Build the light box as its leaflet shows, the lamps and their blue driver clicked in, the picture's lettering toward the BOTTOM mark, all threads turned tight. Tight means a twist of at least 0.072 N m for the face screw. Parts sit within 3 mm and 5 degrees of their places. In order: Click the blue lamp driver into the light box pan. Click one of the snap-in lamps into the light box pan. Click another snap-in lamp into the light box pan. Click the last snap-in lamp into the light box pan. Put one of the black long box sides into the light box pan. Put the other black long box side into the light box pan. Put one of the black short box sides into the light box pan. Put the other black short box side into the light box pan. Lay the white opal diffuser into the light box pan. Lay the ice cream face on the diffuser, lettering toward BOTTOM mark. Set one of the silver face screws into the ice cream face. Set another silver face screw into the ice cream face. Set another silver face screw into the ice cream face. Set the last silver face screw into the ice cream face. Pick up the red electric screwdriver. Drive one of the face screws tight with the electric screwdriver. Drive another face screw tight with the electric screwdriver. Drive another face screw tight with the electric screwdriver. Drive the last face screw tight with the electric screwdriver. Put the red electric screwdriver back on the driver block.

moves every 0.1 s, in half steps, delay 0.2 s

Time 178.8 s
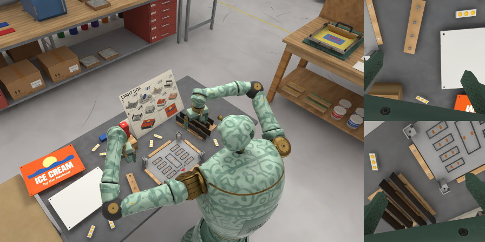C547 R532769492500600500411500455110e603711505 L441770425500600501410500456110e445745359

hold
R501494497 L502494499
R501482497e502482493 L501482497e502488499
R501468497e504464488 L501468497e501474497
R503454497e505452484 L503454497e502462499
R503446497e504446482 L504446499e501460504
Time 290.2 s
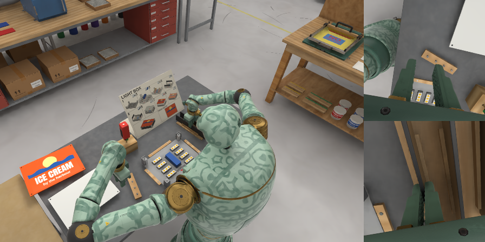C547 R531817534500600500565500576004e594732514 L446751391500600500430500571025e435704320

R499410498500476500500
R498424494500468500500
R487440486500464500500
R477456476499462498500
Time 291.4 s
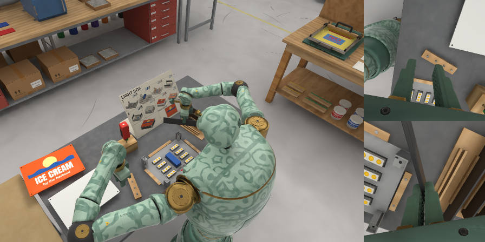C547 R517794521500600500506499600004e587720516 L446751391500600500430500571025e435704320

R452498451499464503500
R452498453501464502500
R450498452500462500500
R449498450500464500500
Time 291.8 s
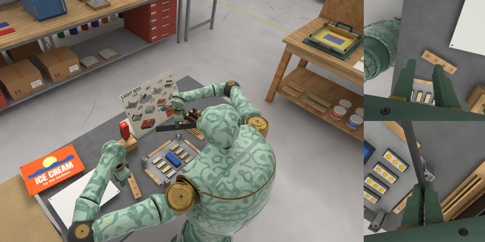C547 R506794510500600500479500598004e576720515 L446751391500600500430500571025e435704320

R449498450500464500500
R451498449500462500500
R450500452498462501500
R452502453499464503500
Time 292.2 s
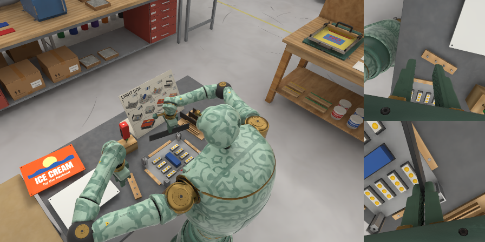C547 R495793500500600500453500588004e564719511 L446751391500600500430500571025e435704320

R464518464501474502500
R477532476501484502500
R489526487500492500500
hold
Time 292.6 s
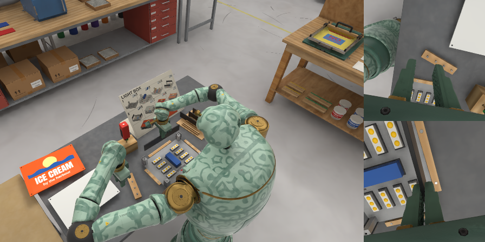C547 R485795491500600500433500574004e553720506 L446751391500600500430500571025e435704320

hold
hold
R505506503
R508514504
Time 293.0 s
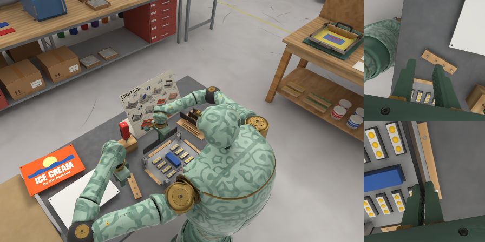C547 R484799489500600500430500572004e551722505 L446751391500600500430500571025e435704320

R510518503
R510516503501498502500
R505516503
R503514501
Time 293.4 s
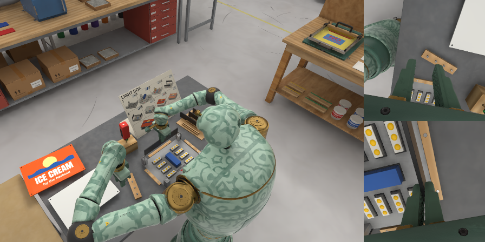C547 R485802490500600500430500571004e552724505 L446751391500600500430500571025e435704320

R498510501502500499500
R495506504
R497506503503500497500
R498508501504500494500
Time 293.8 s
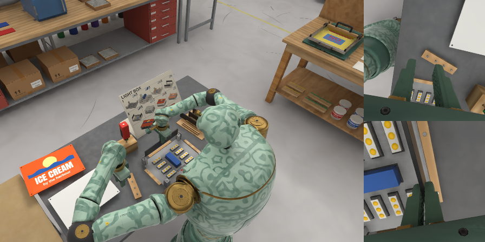C547 R485804490500600501430499571004e553725505 L446751391500600500430500571025e435704320

R496506499505500496500
R494502496
R494498496
R495498497
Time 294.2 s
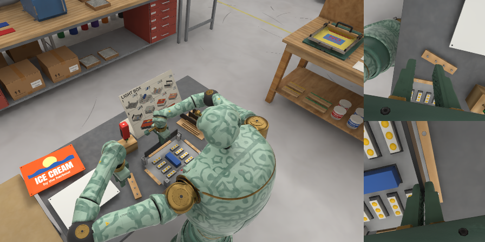C547 R485806490503600503430500571004e550726503 L446751391500600500430500571025e435704320

R497502499497500505500
R501504502494500508500
R503504503
R503504503
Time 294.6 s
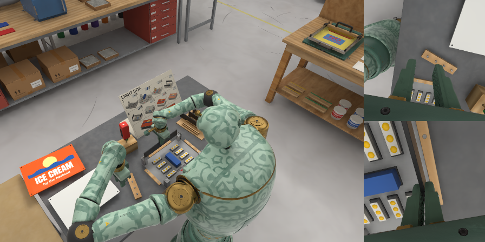C547 R485807489501600502430500571004e549726503 L446751391500600500430500571025e435704320

R503502501
hold
hold
R500518500
R500536500
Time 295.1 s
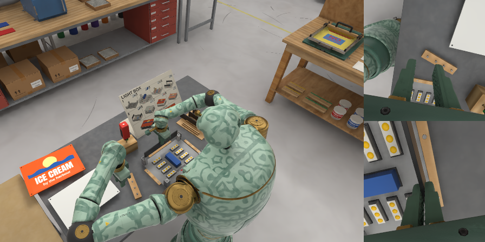C547 R485807490499600500430499571004e552727504 L446751391500600500430500571025e435704320

R500544500
R500540500
R500530500
R500518500
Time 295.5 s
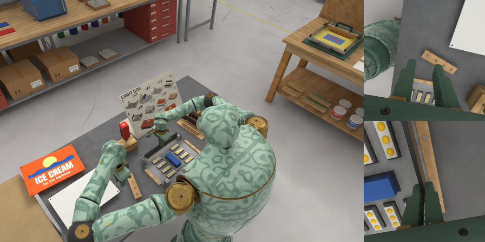C547 R485815490500600500430500571004e551732502 L446751391500600500430500571025e435704320

hold
hold
hold
hold
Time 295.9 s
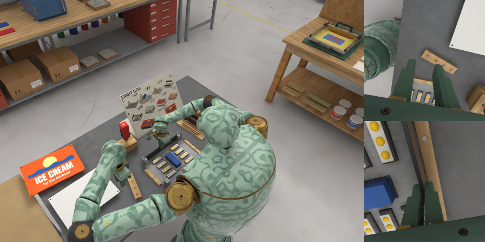C547 R485818490500600500430499571004e550734501 L446751391500600500430500571025e435704320

R500500500500500500511
R500498500
hold
hold
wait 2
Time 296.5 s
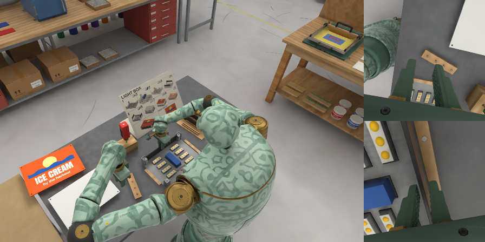C547 R485818490500600500430500571015e550734501 L446751391500600500430500571025e435704320

R500458500500506500516
R503420501500514500500
R511414509500524500500 L502498499
R520432516500534500500
R531458528499538498500
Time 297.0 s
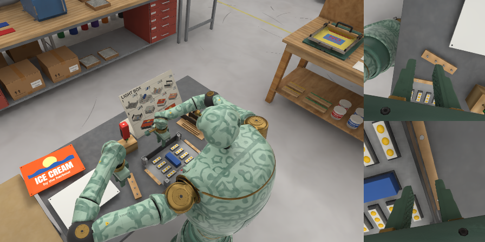C547 R485806490499600501437499577031e553726505 L446751391500600500430500571025e435704320

R538480536497540499500
R547492545498540501500
R553498552500538500500
R557500555499538498500
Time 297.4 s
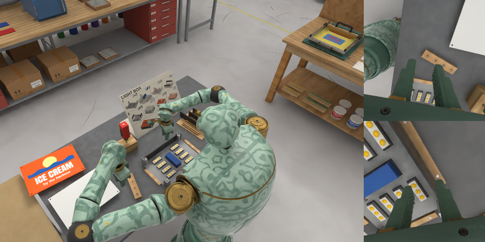C547 R492800496499600500458500591031e559723508 L446751391500600500430500571025e435704320

R557500555499538498500
R557498555500538500500
R556500553500538500500
R556500553499540498500
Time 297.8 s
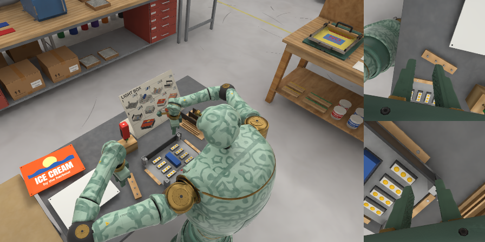C547 R504800508499600500485500599031e571723513 L446751391500600500430500571025e435704320

R557500555499538498500
R555498555500538500500
R555500555500538500500
R556500553500538500500
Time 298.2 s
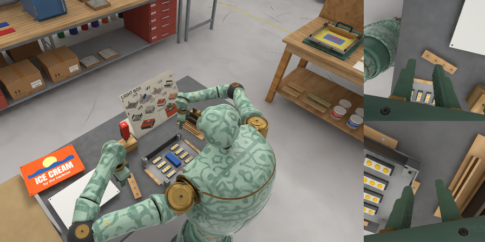C547 R516800520500600500514500599031e583723515 L446751391500600500430500571025e435704320

R556500553499538498500
R557500555501538497500
R555498555502538499500
R554498553500538500500
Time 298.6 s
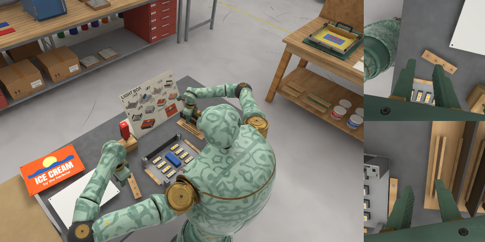C547 R528800531500600499541500591031e594723516 L447751391500600500430500571025e435704320

R553500552500536500500
R534500533500524500500
hold
hold
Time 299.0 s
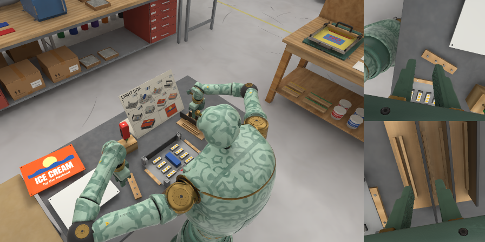C547 R539800542500600500564500577031e602723515 L447751391500600500430500571025e435704320

hold
hold
hold
R499538498
R497576497
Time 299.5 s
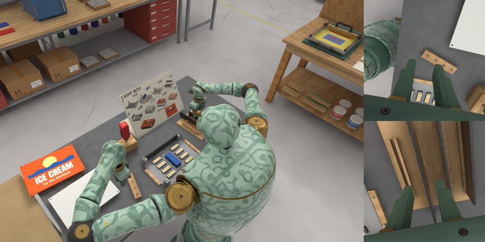C547 R539800542500600500565500576031e602723515 L447751391500600500430500571025e435704320

R497580497
R497560499
R499538498
R502520499
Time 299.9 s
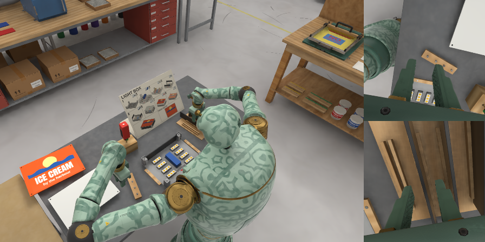C547 R539812542500600499565500576031e599729515 L446751391500600500430500571025e435704320

R500506500
hold
hold
hold
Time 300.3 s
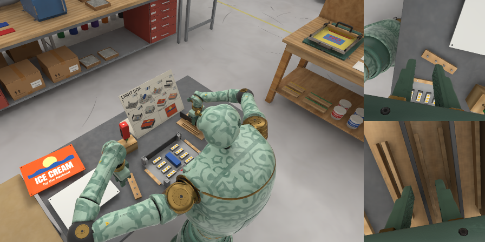C547 R539817542500600500565500576031e598732514 L447751391500600500430500571025e435704320

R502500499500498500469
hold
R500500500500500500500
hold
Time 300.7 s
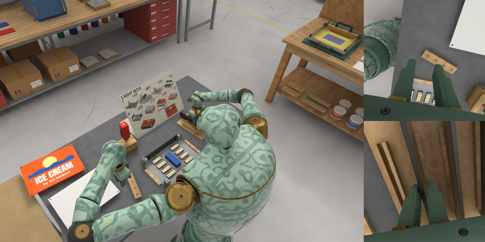C547 R539817542500600500564500577005e598732514 L447751391500600500430500571025e435704320

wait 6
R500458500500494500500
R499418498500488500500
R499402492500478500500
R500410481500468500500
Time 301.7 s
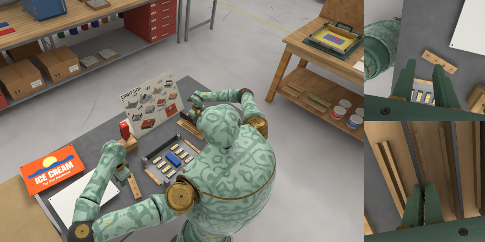C547 R538814542500600500563500577004e599730514 L447751391500600500430500571025e435704320

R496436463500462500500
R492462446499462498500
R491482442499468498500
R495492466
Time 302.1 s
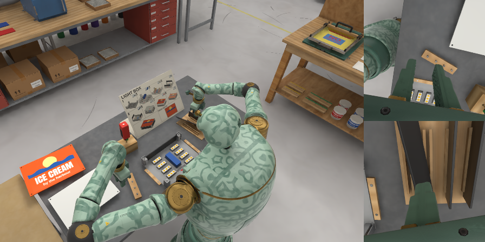C547 R538797538499600501546500589000e604721515 L447751391500600500430500571025e435704320

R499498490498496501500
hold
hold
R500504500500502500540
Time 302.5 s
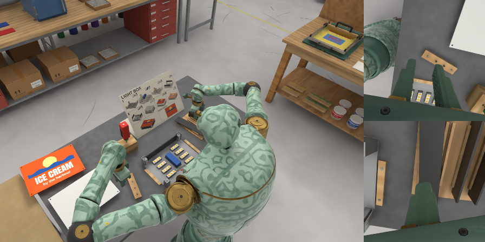C547 R536794531500600501533500594000e604720515 L447751391500600500430500571025e435704320

R500534506500514500540
R499566515500528500540
R498584520500534500529
R498578518500534500500
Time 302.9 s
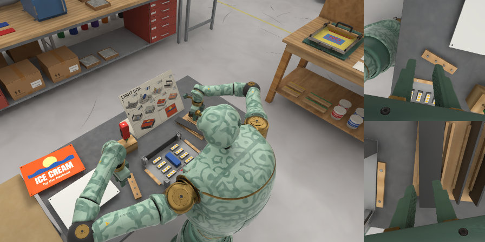C547 R536797531500600500537500593039e604721515 L447751391500600500430500571025e435704320

R499550509500522500500
hold
hold
R501498502
